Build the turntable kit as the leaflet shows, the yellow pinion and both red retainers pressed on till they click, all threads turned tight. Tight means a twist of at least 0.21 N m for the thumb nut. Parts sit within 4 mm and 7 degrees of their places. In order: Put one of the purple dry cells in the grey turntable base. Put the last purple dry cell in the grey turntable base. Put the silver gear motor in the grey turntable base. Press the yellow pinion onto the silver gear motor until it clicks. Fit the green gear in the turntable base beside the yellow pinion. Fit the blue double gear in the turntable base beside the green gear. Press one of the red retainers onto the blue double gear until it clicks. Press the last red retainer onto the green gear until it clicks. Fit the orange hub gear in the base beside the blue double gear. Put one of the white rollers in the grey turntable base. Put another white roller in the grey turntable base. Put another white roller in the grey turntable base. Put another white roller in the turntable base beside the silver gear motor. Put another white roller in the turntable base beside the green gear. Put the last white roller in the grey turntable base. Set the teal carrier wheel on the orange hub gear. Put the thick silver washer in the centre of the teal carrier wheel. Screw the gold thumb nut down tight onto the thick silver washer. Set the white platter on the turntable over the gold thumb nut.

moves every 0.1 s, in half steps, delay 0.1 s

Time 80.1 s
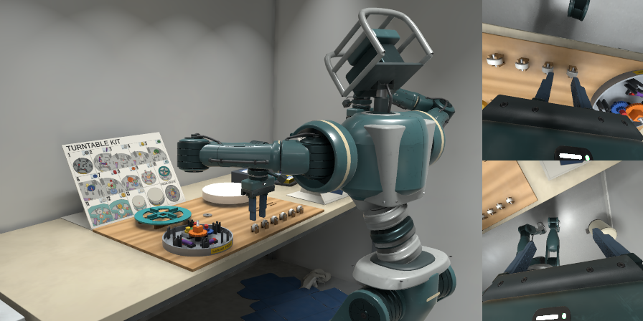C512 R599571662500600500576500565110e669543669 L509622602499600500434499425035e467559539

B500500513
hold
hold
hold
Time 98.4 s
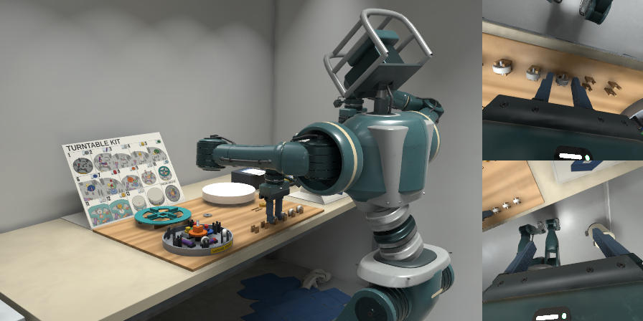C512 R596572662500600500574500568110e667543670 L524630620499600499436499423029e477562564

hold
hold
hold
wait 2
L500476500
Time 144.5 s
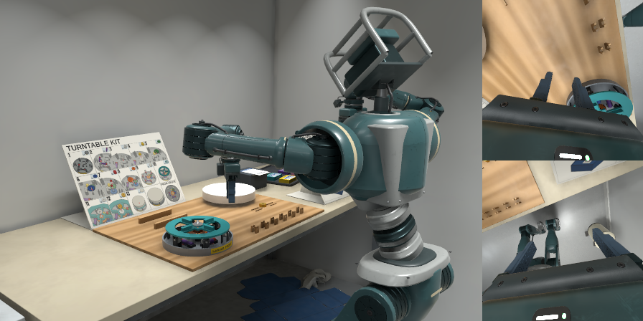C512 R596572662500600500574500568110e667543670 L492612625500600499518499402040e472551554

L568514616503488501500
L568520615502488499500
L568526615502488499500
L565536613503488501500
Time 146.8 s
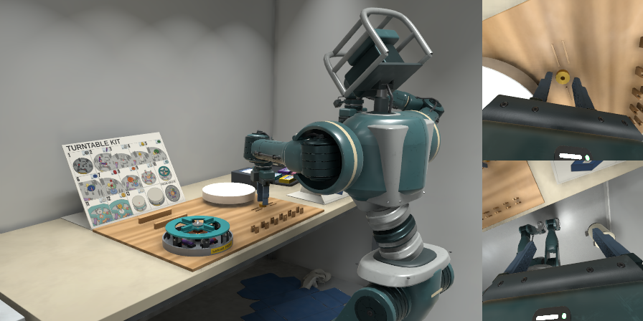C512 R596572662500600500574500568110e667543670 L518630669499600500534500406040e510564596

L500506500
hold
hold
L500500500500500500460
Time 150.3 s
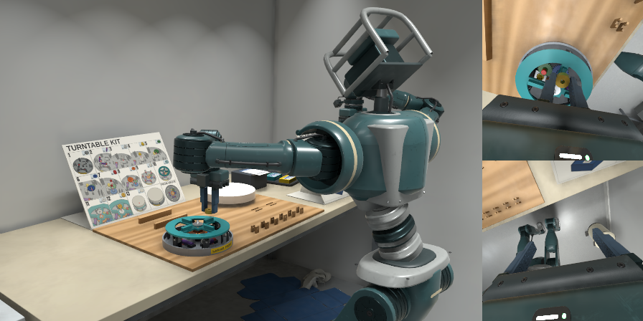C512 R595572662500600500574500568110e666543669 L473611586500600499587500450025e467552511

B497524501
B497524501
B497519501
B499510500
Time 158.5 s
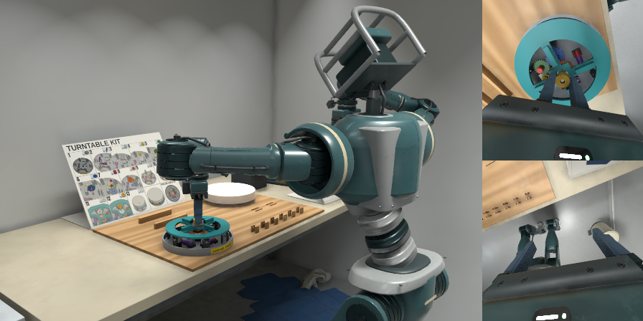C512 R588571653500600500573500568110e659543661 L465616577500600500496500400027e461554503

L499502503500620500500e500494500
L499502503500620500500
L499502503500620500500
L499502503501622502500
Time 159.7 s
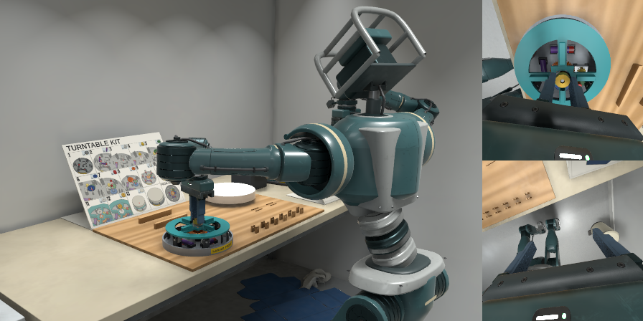C512 R588571653500600500573500568110e658543661 L465616577499600499459501591027e460555503

L503502503499622498500
L503502503499620498500
L503502501500620500500
L503502501500622500500
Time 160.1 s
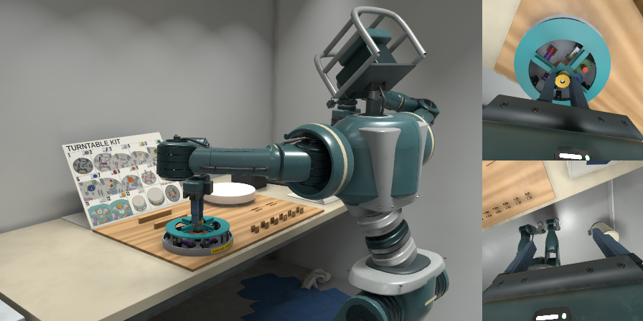C512 R588571653500600500573500568110e658543661 L465616577500600499535501594027e460554503

L503502501500622500500e500498500
L503502501500612500500
L502502499500572500500
hold
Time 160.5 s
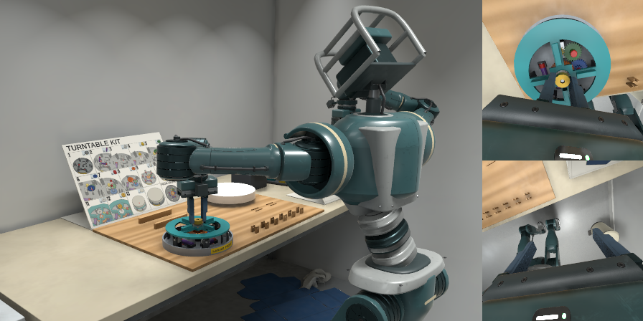C512 R588572653500600500573500568110e659543661 L465616578500600500594500534027e461554503

hold
hold
L502500499497450499510
L502498499499402498507
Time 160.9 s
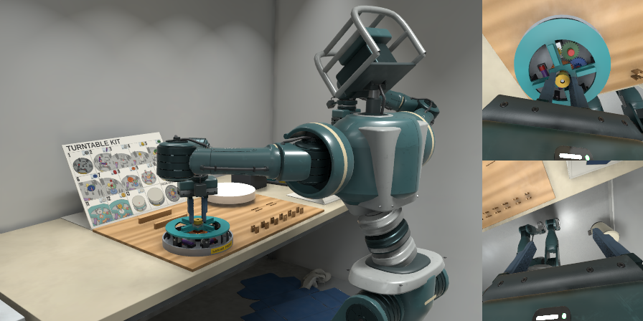C512 R588572653500600500573500568110e659543661 L465616578500600499589500545029e460554503

L500498500500380500500e500498500
L498498501500378500500
L499500503500380500500
L500500500500380500500e501494502
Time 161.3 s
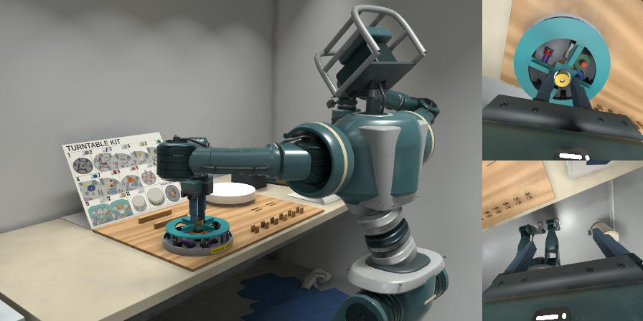C512 R588572653500600500573500568110e659543661 L465616578500600499522501598034e460555503

L500500500500378500500
L500498500500378500500
L500500500500380500500
L500500500500380500500
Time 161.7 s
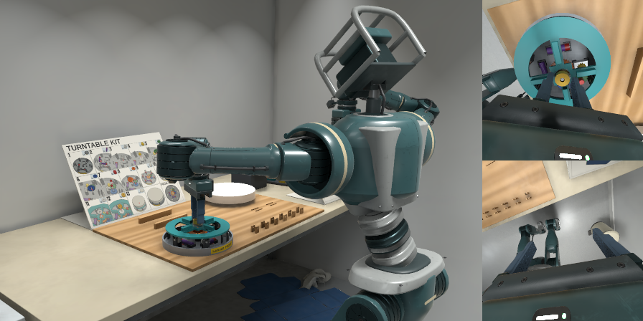C512 R588572653500600500573500568110e659543661 L465616578500600499437501578034e460554503

L500500500500380500500e500496500
L500500500500378500500
L500500500500378500500
L500502500500380500500
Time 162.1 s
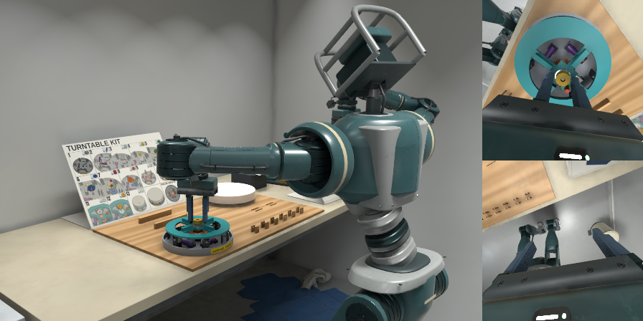C512 R588572653500600500573500568110e659543661 L465616578500600499400500500034e460554503

L500500500500380500500e501494502
L500500500500380500500
L500498500500378500500
L500500500500378500500
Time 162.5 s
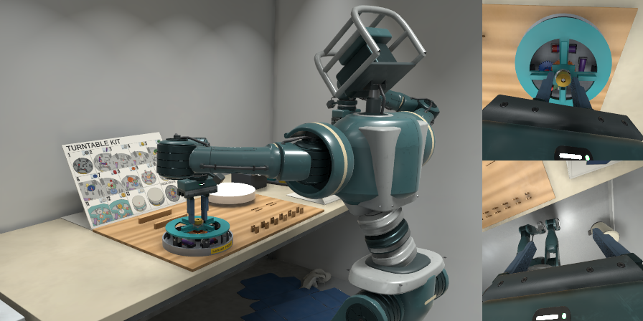C512 R588572653500600500573500568110e659543661 L465616578500600499437500422034e460554503

L500500500500380500500
L500500500500380500500e500498500
L500500500500380500500
L500500500500380500500
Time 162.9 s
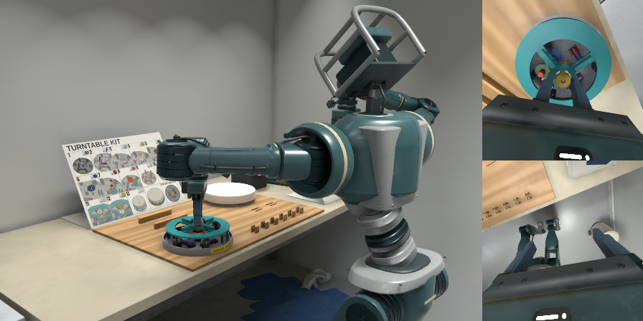C512 R588571653500600500573500568110e659542661 L465616578500600500521500402034e460554503

L500502500500378500500e501494502
L500500500500394500466
L500498500500478500500
L500500500500568500500
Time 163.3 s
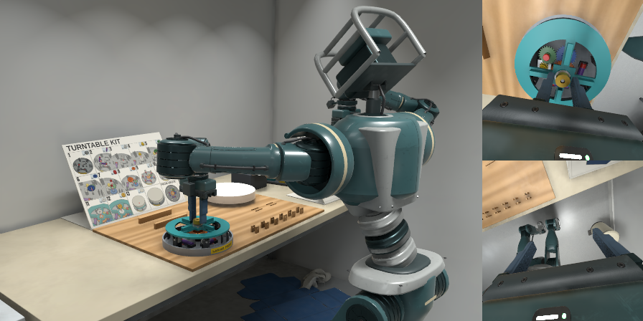C512 R588572653500600500573500568110e659543661 L465616578500600500573500431027e461553503

L498502501500612500500
L498502501500620500500
L498502501500620500500e500498500
L498502501500622500500
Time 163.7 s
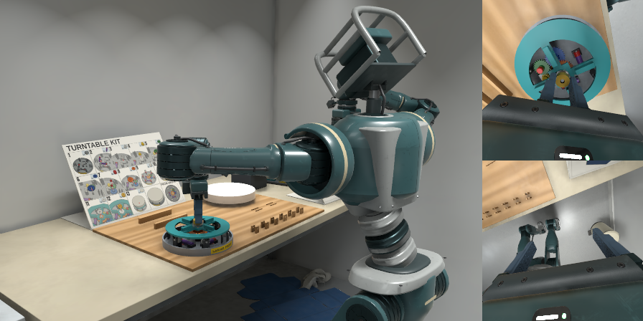C512 R588571653500600500573500568110e659543661 L465616577500600499507499400025e461554503

L499502503501622502500
L499502503501620502500
L499502503500620500500e500496500
L499502503500622500500
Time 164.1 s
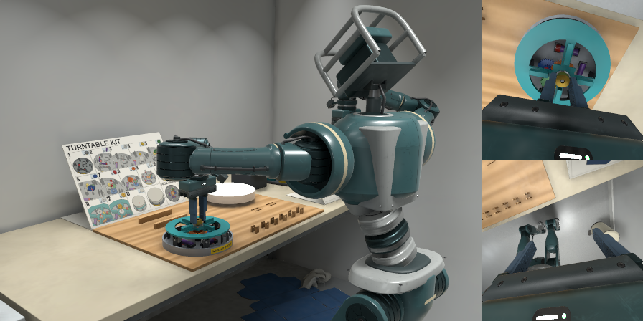C512 R588572653500600500573500568110e659543661 L465616577500600499427499432025e460554503

L499502504500622500500
L499502504502622499500
L501502504502620499500
L501502504502622499500e501494502
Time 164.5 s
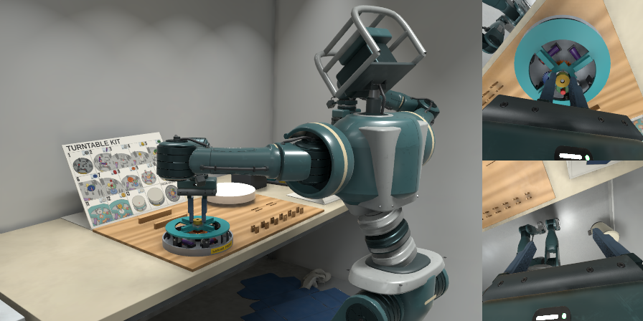C512 R588571653500600500573500568110e659543661 L465616577500600499403500525025e460554503

L501502504502622499500
L501502504500620500500
L503502503500620500500
L503502503500622500500
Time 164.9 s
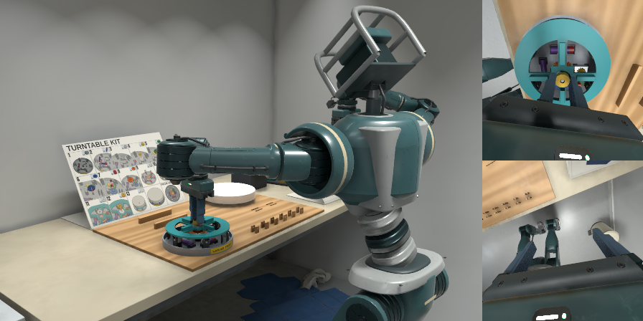C512 R588571653500600500573500568110e659543661 L465616577499600499449501586025e460554503

L503502503499622498500
L503502503499622498500e500494500
L503502501499622498500
L504502501500622500500
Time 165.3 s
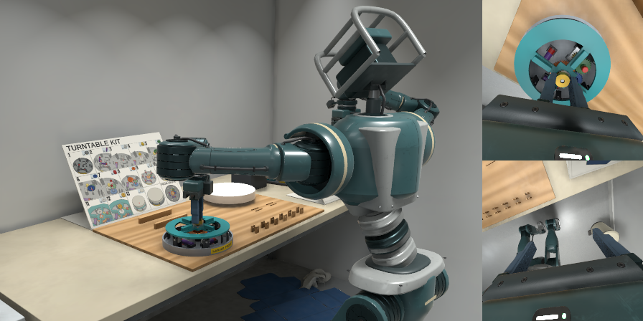C512 R588572653500600500573500568110e659543661 L465616578500600499546501589025e461554503

L504502501500620500500
L503502501500612500500
L502502499500572500500
hold
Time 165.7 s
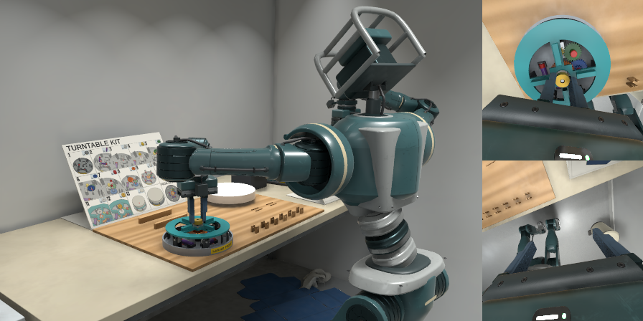C512 R588571653500600500573500568110e659543661 L465616578500600500594500535025e461555503

hold
L502500499498500501500
hold
hold
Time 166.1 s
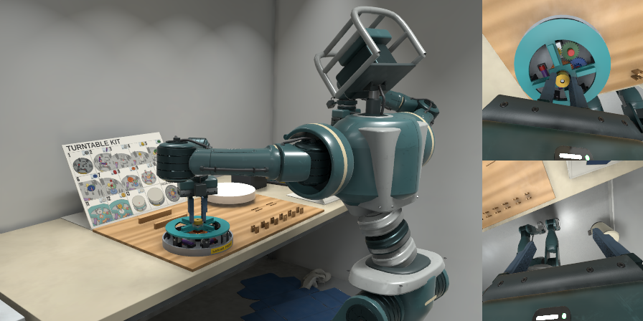C512 R587572653500600500573500568110e658543661 L465616578500600499595500533025e460555503

L502500499500450500510e500494500
L502498499500400500508
L500498500500382500500
L500500500500380500500
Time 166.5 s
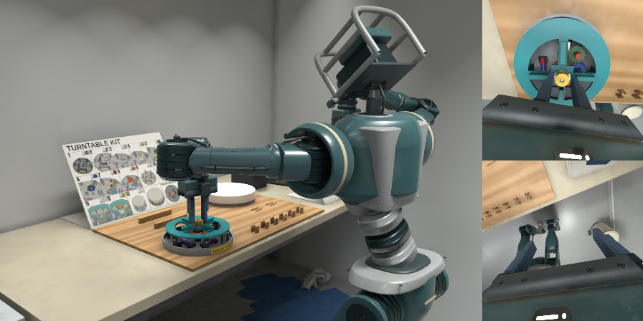C512 R588571653500600500573500568110e659543661 L465616578500600499570501572033e460554503

L500500500500378500500e500496500
L500500500502378499500
L498500501502380499500
L500500500500380500500
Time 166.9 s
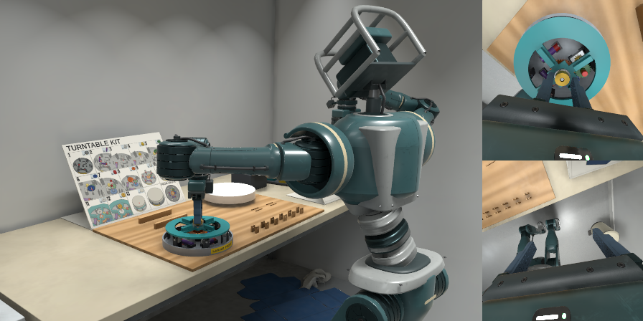C512 R588572653500600500573500568110e659543661 L465616578500600500477500597033e460554503

L500500500500378500500e500496500
L500500500500380500500
L500498500500380500500
L500500500500380500500
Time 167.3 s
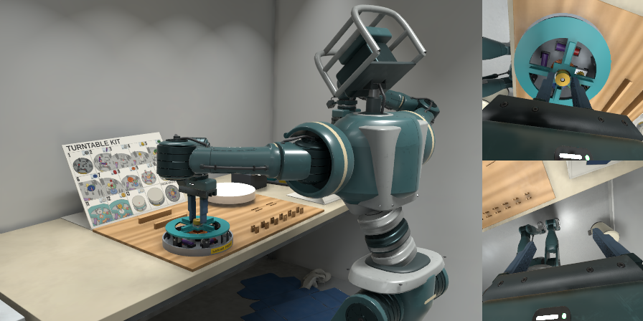C512 R588572653500600500573500568110e659543661 L465616578500600499410500543033e460554503

L500500500500380500500e501494502
L500500500502378499500
L500500500500378500500
L500500500500378500500
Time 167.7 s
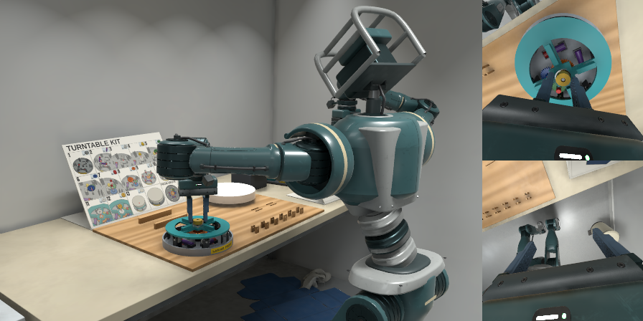C512 R588572653500600500573500568110e659543661 L465616577500600499410500457033e461554503

L500500500500380500500
L500500500500380500500e500494500
L500500500500380500500
L500500500500380500500
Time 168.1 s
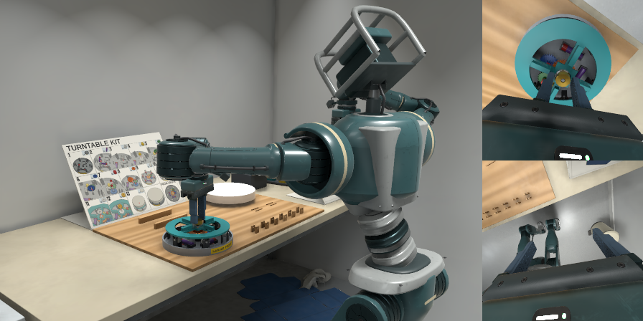C512 R588571653500600500573500568110e659543661 L465616578500600499477499403033e460553503

L500502500500378500500
L500500500500378500500e500498500
L500500500500380500500
L500500500500396500467
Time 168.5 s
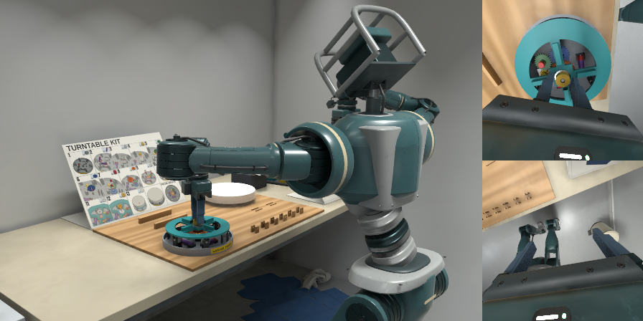C512 R588571653500600500573500568110e659543661 L465616578500600499552500415033e460554503

L500500500500478500500
L500500500500568500500e501494502
L500500500500612500500
L500500500500620500500
